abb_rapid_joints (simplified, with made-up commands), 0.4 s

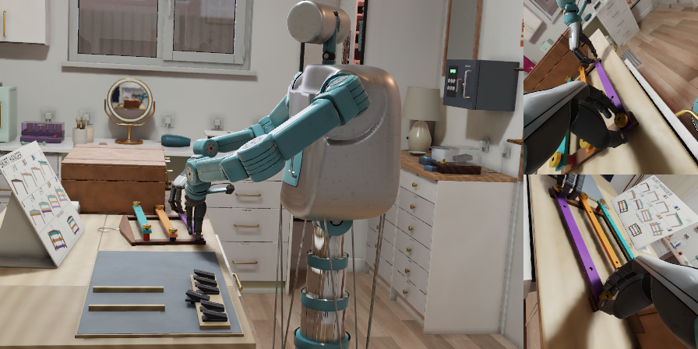R joints 15 60 -34 104 64 -43 -13, 420 -306 36, 0 0 -100, 79 62 0, 16, tips 15 31 124, 23 61 125, 6 63 125. L joints 61 28 -89 93 72 -42 -19, 402 12 35, 0 0 -100, -15 99 0, 38, tips 17 -18 125, 24 -72 125, 7 -71 125. Torso joints 411. Base. Camera 559 2048 530, -16 -97 -15, -99 16 5
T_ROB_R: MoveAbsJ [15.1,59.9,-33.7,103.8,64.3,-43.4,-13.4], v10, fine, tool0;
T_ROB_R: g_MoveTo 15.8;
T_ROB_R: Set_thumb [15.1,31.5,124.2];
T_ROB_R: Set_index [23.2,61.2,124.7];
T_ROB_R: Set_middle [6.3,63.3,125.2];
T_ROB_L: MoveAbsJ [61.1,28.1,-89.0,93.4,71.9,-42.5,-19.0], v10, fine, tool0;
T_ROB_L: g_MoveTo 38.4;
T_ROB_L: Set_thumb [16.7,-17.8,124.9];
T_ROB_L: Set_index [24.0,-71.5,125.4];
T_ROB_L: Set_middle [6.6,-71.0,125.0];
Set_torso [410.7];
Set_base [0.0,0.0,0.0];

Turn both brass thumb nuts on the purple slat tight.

T_ROB_R: MoveAbsJ [15.1,59.9,-33.6,103.8,64.3,-43.4,-13.4], v10, fine, tool0;
T_ROB_R: g_MoveTo 1.1;
T_ROB_R: Set_thumb [17.3,47.8,119.2];
T_ROB_R: Set_index [22.2,54.7,122.6];
T_ROB_R: Set_middle [6.3,53.3,120.2];
T_ROB_L: MoveAbsJ [60.6,28.6,-88.6,94.8,67.9,-42.5,-13.4], v20, fine, tool0;
T_ROB_L: g_MoveTo 34.4;
T_ROB_L: Set_thumb [15.7,-21.8,123.9];
T_ROB_L: Set_index [24.2,-71.9,125.2];
T_ROB_L: Set_middle [6.7,-70.9,124.8];
Set_base [0.1,0.1,0.0];
